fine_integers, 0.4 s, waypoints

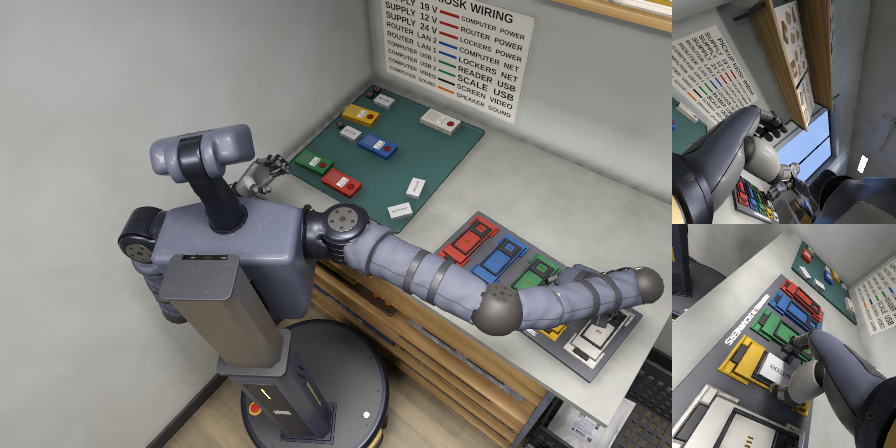R 55 -711 50, 0 0 -100, 66 75 0, 41, tips 16 18 125, 24 74 126, 6 74 125, -10 43 56, -22 41 51. L 268 -24 281, -52 -77 38, -85 41 -34, 52, tips 15 -14 124, 21 -80 125, 4 -80 125, -12 -81 122, -27 -83 109. Base. Camera -494 -379 1154, 57 17 -80, 9 -99 -15
5462,-71089,5020,-11150,-29361,-42,4061,1553,1846,12471,2368,7407,12583,623,7407,12541,-997,4308,5557,-2174,4132,5070,26822,-2356,28111,3732,-12095,11812,5188,1515,-1351,12413,2098,-8048,12537,402,-8031,12508,-1246,-8083,12163,-2740,-8268,10909,0,0,0

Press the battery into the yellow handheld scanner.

6094,-70484,6656,-11231,-29367,2,4602,1558,1641,12478,2368,7707,12583,621,7709,12539,-994,4085,6189,-2174,3932,5570,26816,-2312,28116,3801,-12082,11878,5184,1519,-1281,12438,2096,-7966,12556,400,-7996,12531,-1250,-8133,12161,-2797,-8354,10966,-1,0,-6
